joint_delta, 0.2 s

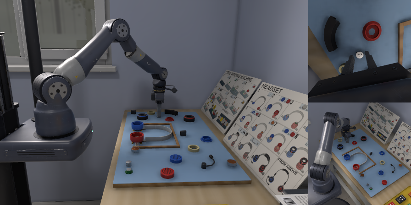R joints -39 57 65 0 57 39, 492 353 39, 0 0 -100, 0 -100 0, 35. Torso joints 494. Base. Camera 396 -834 409, 6 97 -25, 100 -6 1

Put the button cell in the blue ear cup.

R500506501500493500500 B500500500
